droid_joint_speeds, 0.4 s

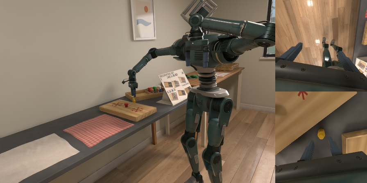R joints 83 76 -114 88 -91 59 14, 397 -487 895, 0 0 -100, -1 -100 0, 43. L joints 117 68 -91 118 -69 106 -127, 359 293 1222, 0 0 -100, 1 -100 0, 110. Torso joints 503. Base. Camera 996 1000 1336, -38 -89 -25, -91 41 -8

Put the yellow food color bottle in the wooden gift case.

[-0.23, -0.17, -0.03, -0.23, 0.06, -0.25, -0.05, 0.61, 0.00, 0.00, 0.00, 0.00, 0.00, 0.00, 0.00, 0.00, 0.000, 0.000, 0.000, 0.000]
